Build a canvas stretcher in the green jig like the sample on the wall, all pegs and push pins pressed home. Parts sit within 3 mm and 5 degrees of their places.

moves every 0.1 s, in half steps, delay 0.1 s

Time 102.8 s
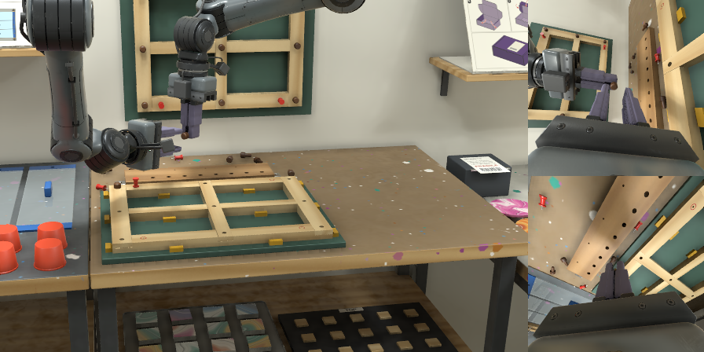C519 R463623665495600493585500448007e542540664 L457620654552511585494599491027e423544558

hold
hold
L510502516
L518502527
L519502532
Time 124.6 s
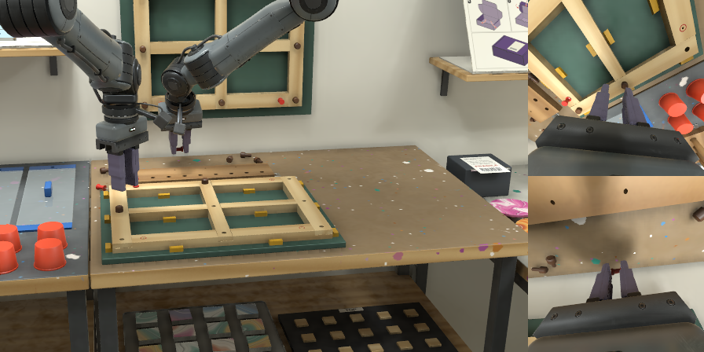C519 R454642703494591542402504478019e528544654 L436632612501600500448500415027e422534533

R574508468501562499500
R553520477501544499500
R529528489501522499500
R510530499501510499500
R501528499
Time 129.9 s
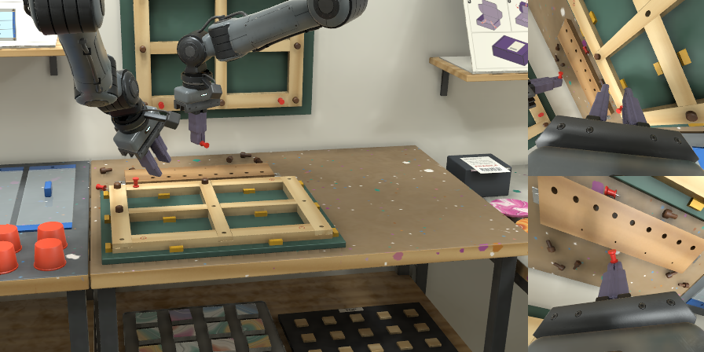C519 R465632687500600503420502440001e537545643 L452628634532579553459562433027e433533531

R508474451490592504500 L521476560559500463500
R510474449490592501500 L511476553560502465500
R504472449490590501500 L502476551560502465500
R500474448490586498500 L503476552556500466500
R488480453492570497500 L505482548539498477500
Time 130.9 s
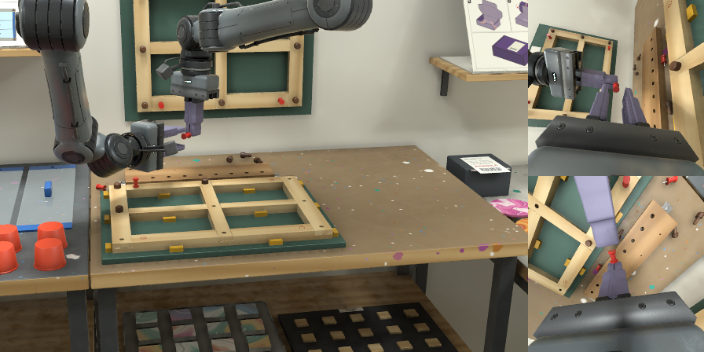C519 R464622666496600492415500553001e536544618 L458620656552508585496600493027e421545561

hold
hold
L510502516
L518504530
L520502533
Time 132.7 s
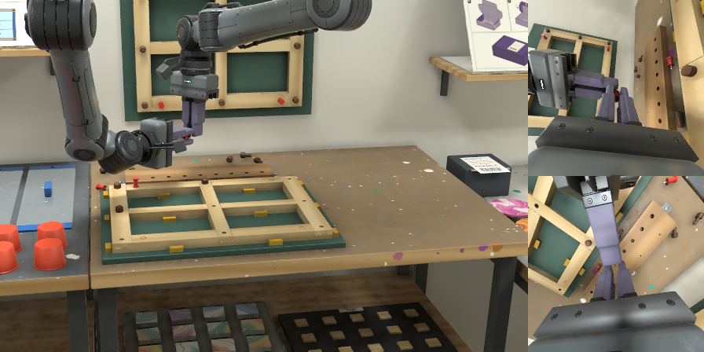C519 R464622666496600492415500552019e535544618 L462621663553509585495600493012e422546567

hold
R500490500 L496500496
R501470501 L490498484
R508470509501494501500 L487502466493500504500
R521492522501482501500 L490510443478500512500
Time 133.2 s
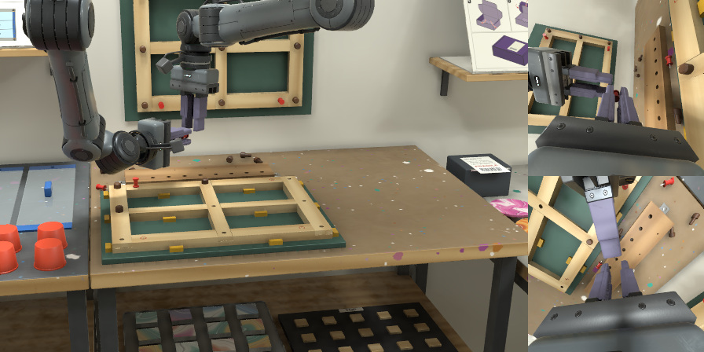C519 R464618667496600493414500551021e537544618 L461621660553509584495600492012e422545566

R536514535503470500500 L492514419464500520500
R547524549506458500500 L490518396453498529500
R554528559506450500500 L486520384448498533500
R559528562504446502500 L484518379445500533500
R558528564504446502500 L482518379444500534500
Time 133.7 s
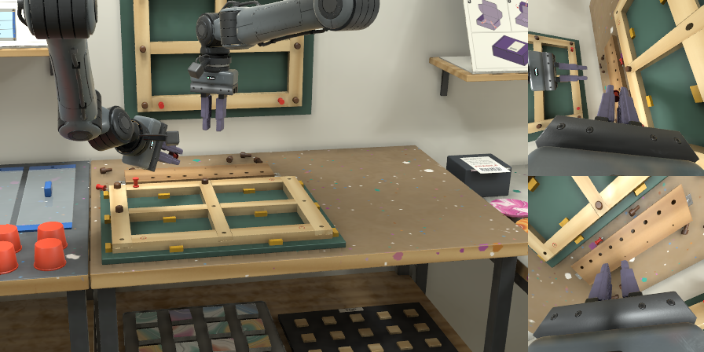C519 R476623679497600495402498518021e539544619 L457625634545553572472585455012e430535535

R558528564506446500500e515504530 L483518375444500534500
R559530562506446500500 L482516374444500534500
R561530564504446499500 L482514374444500534500
R555532561504448499500 L482516374444500534500
R552538558504452499500 L485518374444500534500
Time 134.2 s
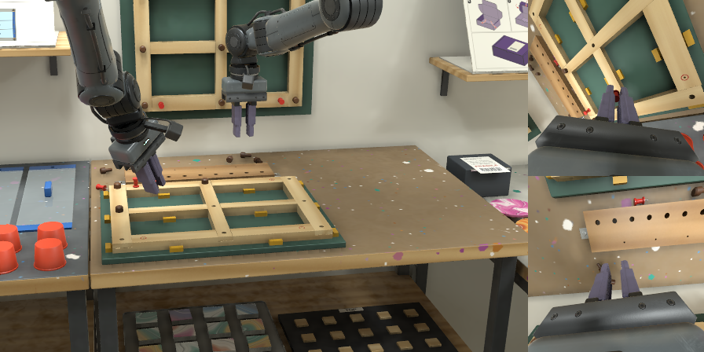C519 R492631696499600498406499466021e542545627 L451629599520592533452538421012e438519515

R543540545504462499500 L487520391451500530500
R525536526503476500500 L491528421466502522500
R510526510 L493528455480502514500
R503512503500498500500 L498516483490500507500
hold
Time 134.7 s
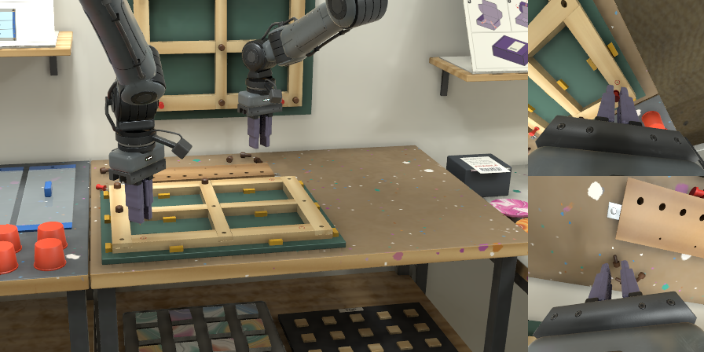C519 R500640704500600500417500444021e546545638 L448635577500600501448501415012e442516514

hold
hold
hold
R504516493500498500500 L504514499
R507532487 L506526497
R510536488500498500500 L506524497
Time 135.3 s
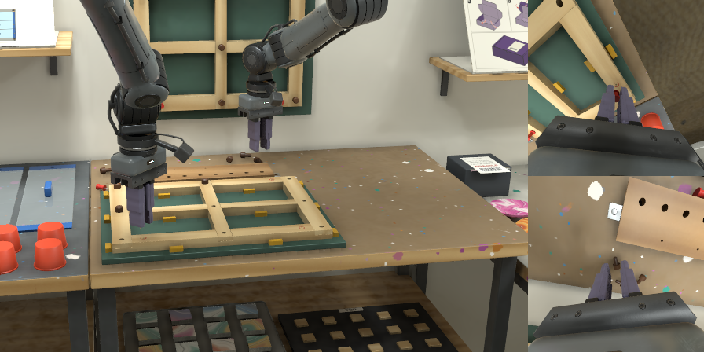C519 R501642703500600500418500443021e546545638 L449637577500600500448500415012e443517515

R506532494 L501518499
R502528496 L500516500
R500524497500500500479 L500514500
R500514500 L500514500
R500504503
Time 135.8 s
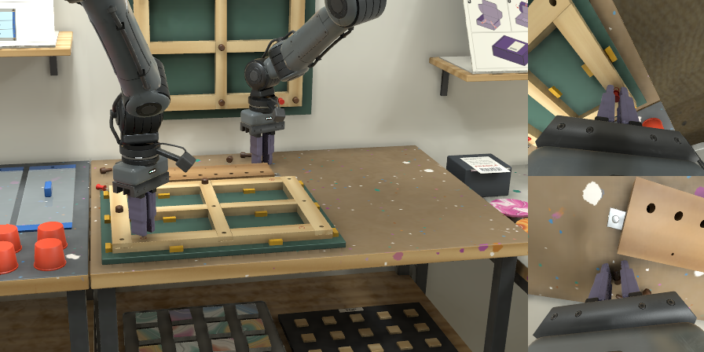C519 R502650701500600500418500443021e545545641 L449640577500600500448500415012e444519517

hold
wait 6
R501498501
hold
hold
L500506500e492504500
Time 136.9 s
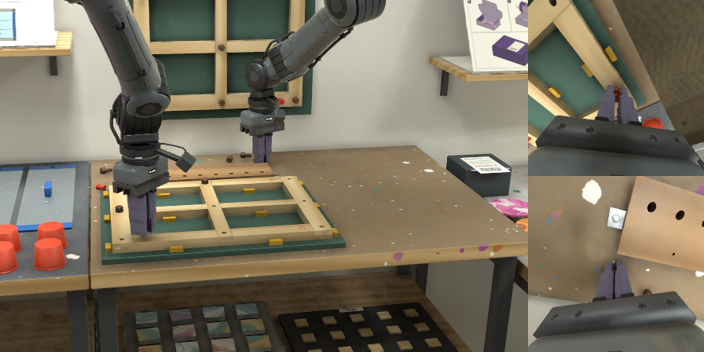C519 R502650701500600500418500443007e545545641 L449640577500600500448500415012e444519517

L500500500
R501498501 L500498500
hold
L501502499
L501506499
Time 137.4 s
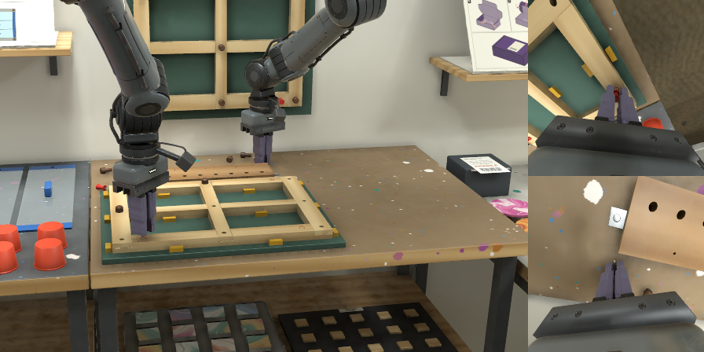C519 R502650702500600500418500443007e545545641 L449640577500600500448500415012e443519517

L500510500
L500510500
L500508500
L499508501
hold
hold
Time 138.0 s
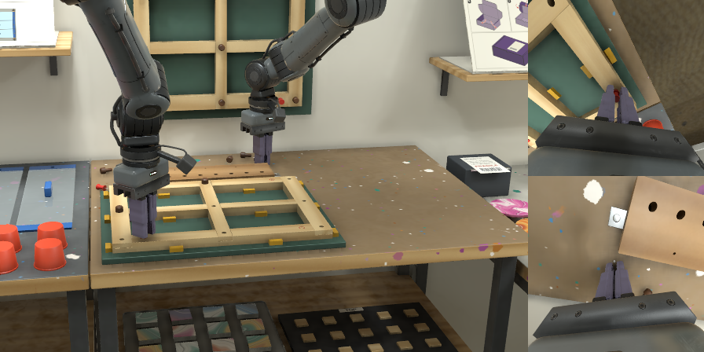C519 R502650702500600500418500443007e545545641 L450641576500600500448500415012e443520517

R499470499500496500500 L499510501
R493440493500488500500 L499512501500500500515
R477434475499458501500 L499512501
R456442457499426501500 L499508501
R448454445497410503500 L499486501
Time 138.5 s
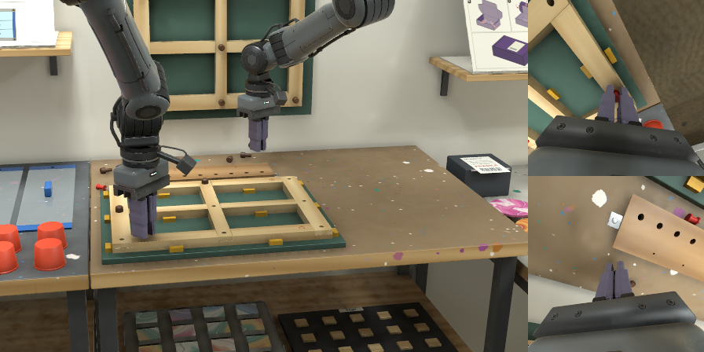C519 R498639698499600500433499426007e549544637 L450642576500600500448500415012e443520517

R445466442497406503500 L498464504
R442472439497404503500 L507468516
R441472441496404504500 L515490524
R443472443497406506500 L512510522
R442472442498406507500 L506520506
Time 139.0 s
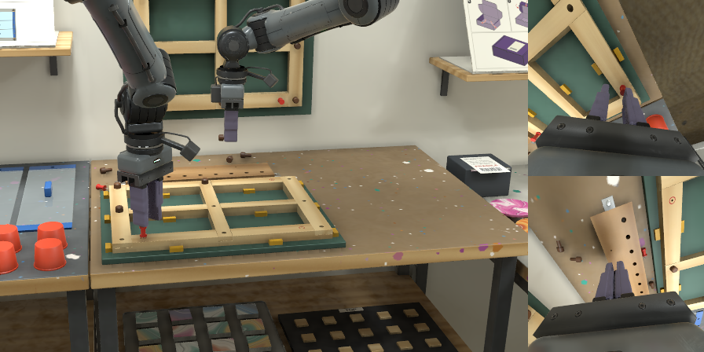C519 R482629682498600496516497401007e552544641 L451637580500600500448500415027e443519517

R441474438498404507500 L500524500
R439474442498408507500 L500530500
R503500503500504500500 L501500501500500500500
L500500500
hold
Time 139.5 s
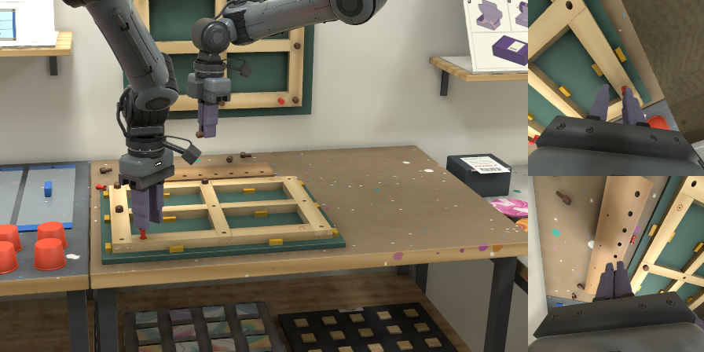C519 R474625674497600495559498419007e548544647 L451638581499600499448499415027e444520518

hold
hold
hold
R501492501 L500478500
R501484501 L503458506503500497500
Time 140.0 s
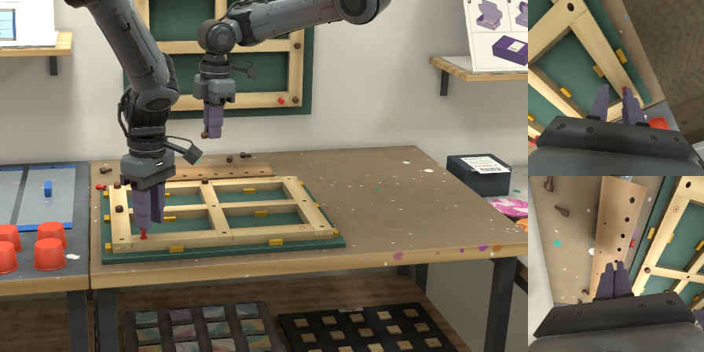C519 R475625674496600495557498418007e550543647 L452638581500600499448499415027e444520518

R500474500 L511466534516500490500
R501468501 L518484571532500484500
R497470500500492500500 L524488607547500474500
R493478493500484500500 L527484627557500465500
R483494485500474500500 L524478635565500461500
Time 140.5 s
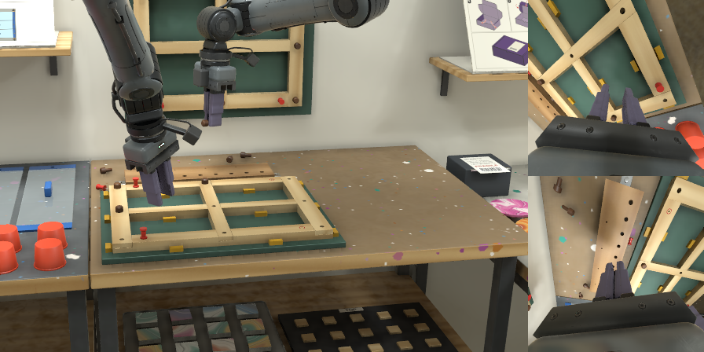C519 R474618674496600495560498420007e547545642 L456631598515595526450530419027e444518516

R478510480499466501500 L518476638570500458500
R474520475498464504500 L509472637573500455500
R471522475498466504500 L498468634573502455500
R474518478499474501500 L483468621572502456500
R476512481499484501500 L472468610567500458500
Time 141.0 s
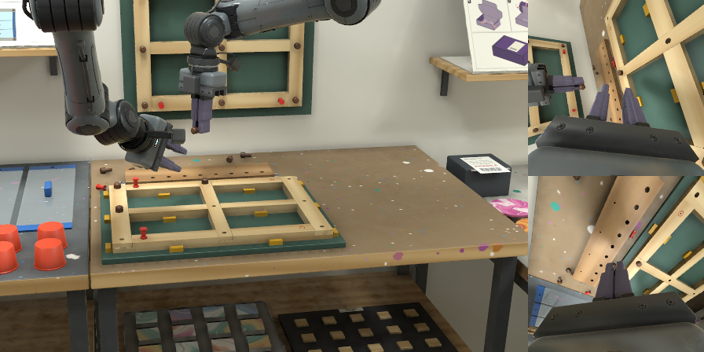C519 R468621668496600493581499442007e545544648 L459624635546548575474588459027e433532530

R479506484500492503500 L478474596552500467500
R485502490501496501500 L495486579533500480500
R492502494 L506496547516500490500
L502500517506500497500
hold
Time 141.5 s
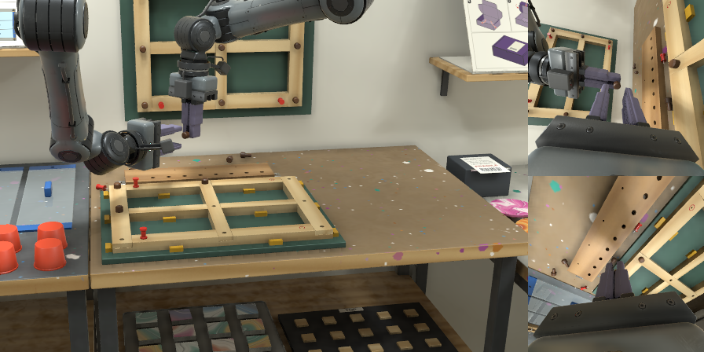C519 R463623665496600493585500447007e542544650 L457619655552509585495600492027e421544558

L500500500
hold
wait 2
L503500500
hold
hold
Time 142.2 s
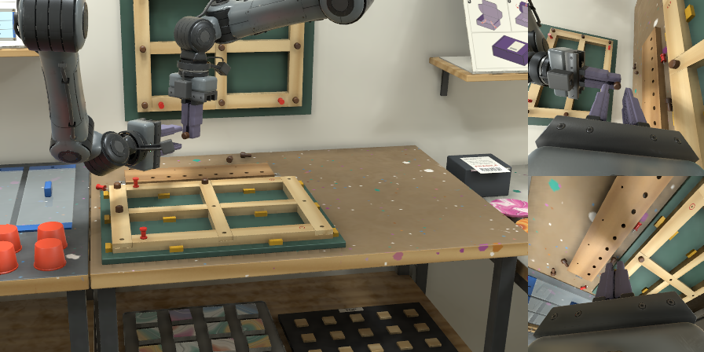C519 R463623665496600493585500447007e542544650 L457619655552509585495600492027e421544558

hold
L508504514
L518508530501502499500
R500498503 L519506534
L514504526500502500474
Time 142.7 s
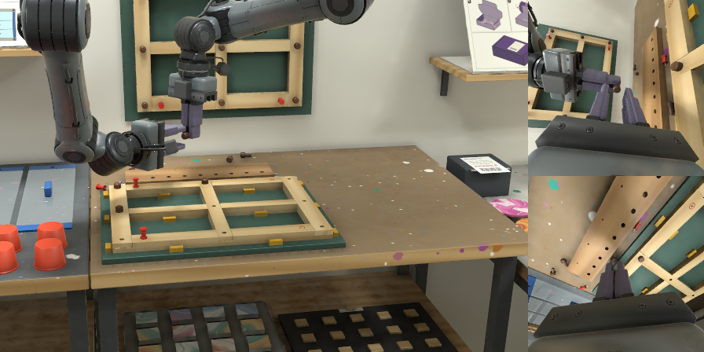C519 R463623665496600493585500447007e542544650 L459620658552508585496600493027e422545562

L508502512
hold
hold
hold
hold
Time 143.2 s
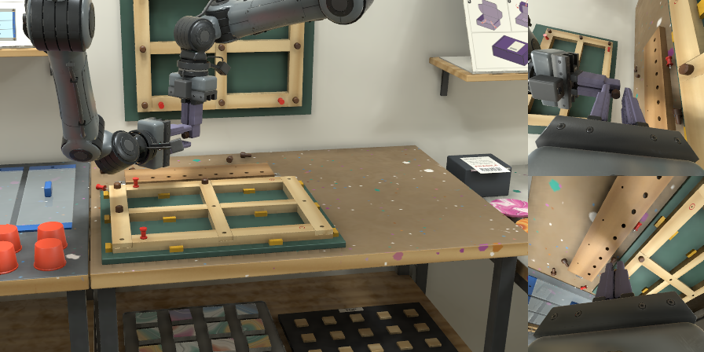C519 R463622665496600493585500447007e542544650 L461620661553508584496600493017e422546566

hold
hold
R500500500500500500514
hold
hold
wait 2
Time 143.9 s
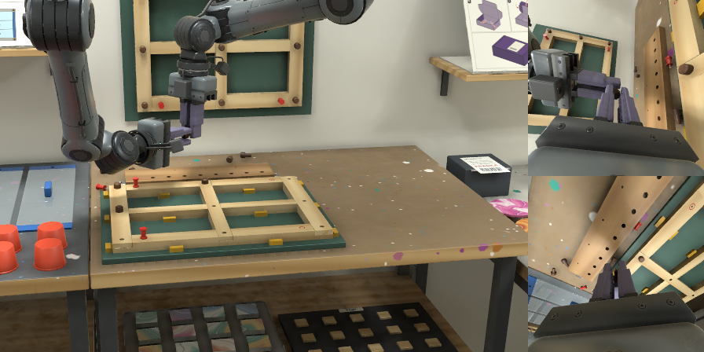C519 R463622665496600493585500447020e542544650 L461620661553508584496600493014e422546566

hold
R500490500 L496500493
R501470501 L490500484
R507474513504496499500 L498502472489500505500
R516500532511490497503 L515508461468500519500
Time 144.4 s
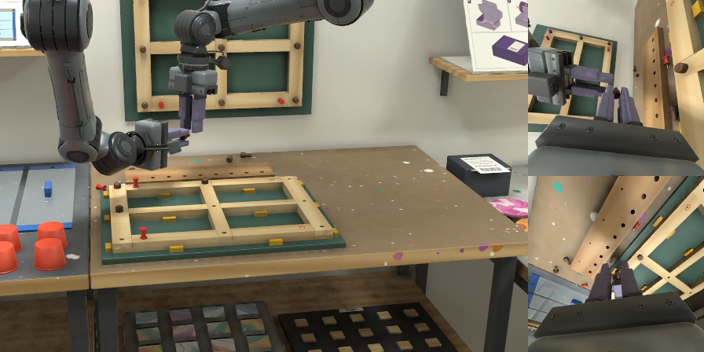C519 R463618665495600493585500447021e541545648 L460621659553510584495600492014e421545564

R527522549520484495500 L530518447451500530500e558466384
R534534564527480494500 L533522436440498538500e537458388
R536538576531476492500 L533520430433498542500e508460410
R540540583534474489500 L534518423427498545500e517468440
R543542583534474489500 L536518419425498546500e546478470
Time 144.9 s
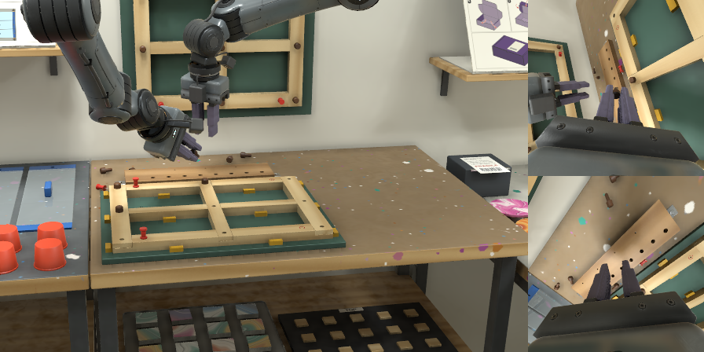C519 R472626681501599516593504464024e549539665 L467625642540565564465576444014e430537538

R539540573530478488500 L533516422430500542500
R534540562524482488500 L531514429437500538500e536508529
R524540551521484491500 L526516434444500534500e499530562
R517540539516488493500 L524526441448500530500e490540582
R509534521510494496500 L515530455460502525500e502534581
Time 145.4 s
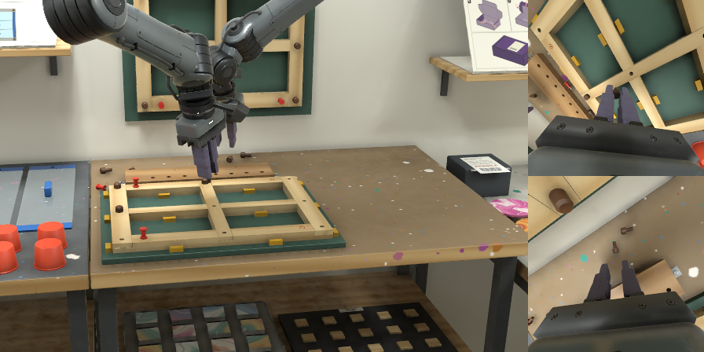C519 R481637699507591540598500483024e547530682 L476630622509599514449516416014e438536539

R504520507 L506518478478502515500
hold
hold
hold
hold
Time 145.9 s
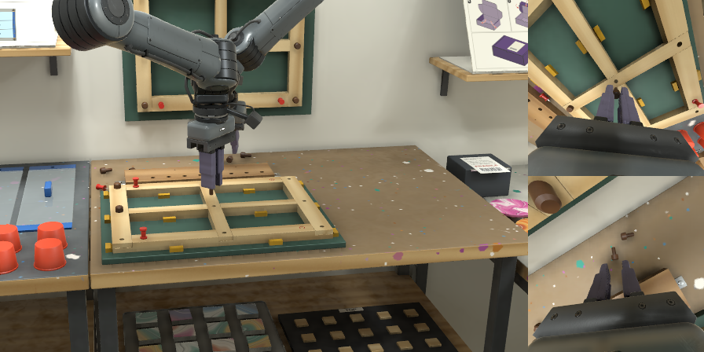C519 R482641701507590543599500484024e544530683 L477633617500600500448500415014e438541550

hold
L499502501
R500500497
L499500501
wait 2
L504514499
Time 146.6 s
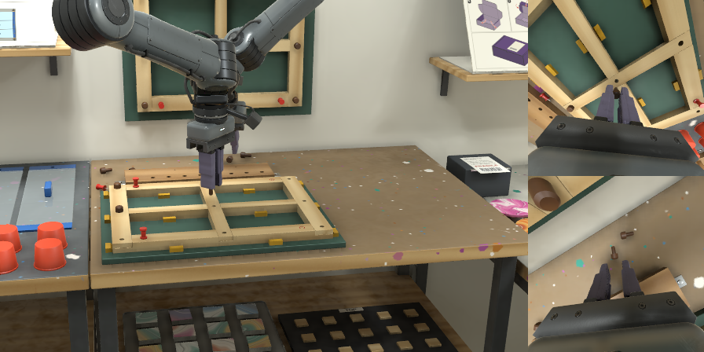C519 R482641701507590543599500484024e544530683 L477633617500600500448500415014e438541550

L507526496
L507524496
L503518497
R499500501500498500500 L501516499
L501514501
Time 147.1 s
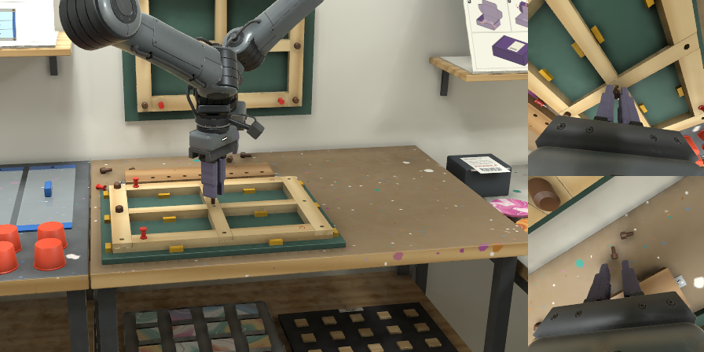C519 R482641701507590543599500484024e544530683 L478638617500600500448500415014e441541551

L501512501
hold
L499510501501500499500
hold
hold
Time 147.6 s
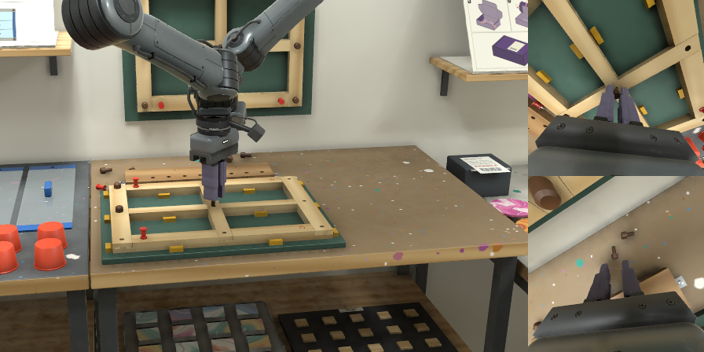C519 R482641701507590543599500485024e544530683 L478639616500600499448499415013e441541551

L497496503
L497484503
L496472504
L491470505
L493482504
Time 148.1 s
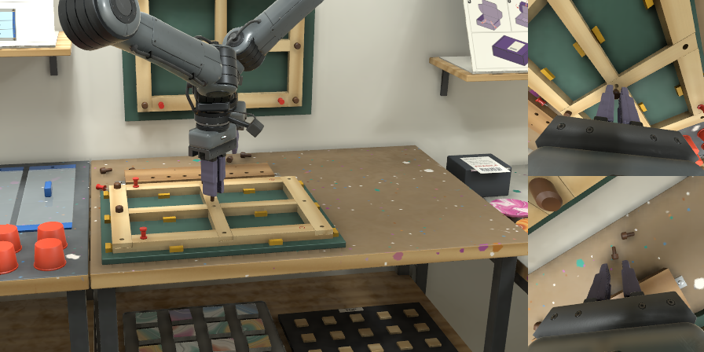C519 R482641701507590543599500485024e544530683 L478636617500600500448500415013e440541550

L499494501
hold
hold
L504512496496500493500
L510524493492500488500
